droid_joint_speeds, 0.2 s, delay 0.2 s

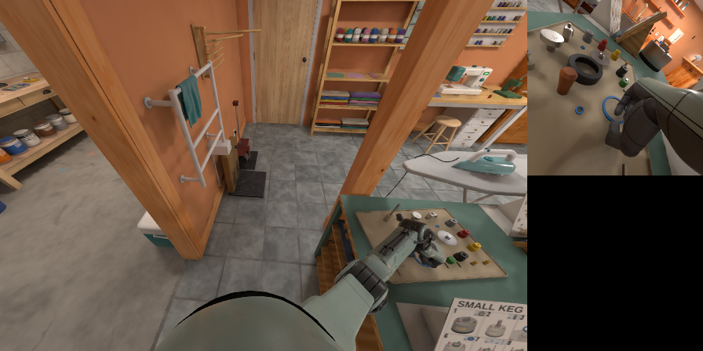R joints 68 44 43 -31 -61 53, 290 -734 10, -2 -5 -100, -38 -92 5, 5, tips 22 39 129, 24 74 131, 8 53 90, -13 49 80. Torso joints 635. Base. Head -12 44. Camera 110 -17 819, 70 -14 -69, -20 -98 0

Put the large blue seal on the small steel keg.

[0.00, 0.02, -0.04, -0.01, 0.02, 0.01, 0.95, 0.000, 0.000, 0.000, 0.000, 0.000, 0.000, 0.000, 0.000, 0.000, 0.000, 0.000, 0.000, 0.000, 0.000, 0.000, 0.00, 0.00, 0.00]
